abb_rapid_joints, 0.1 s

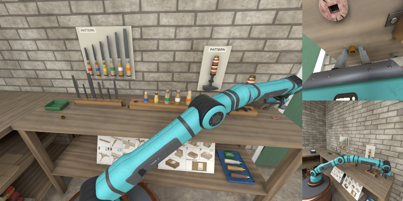R joints 88 52 39 24 77 -67, 191 -1088 17, 40 -18 -90, 40 91 0, 36. Camera -296 -140 507, 83 -26 -49, -31 -95 -1
MoveAbsJ [87.7,52.0,39.1,23.6,77.4,-66.9], vmax, fine, tool0;
g_MoveTo 35.8;

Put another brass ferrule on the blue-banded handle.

MoveAbsJ [87.7,52.0,39.0,23.5,77.6,-66.9], vmax, fine, tool0;
g_MoveTo 0.0;
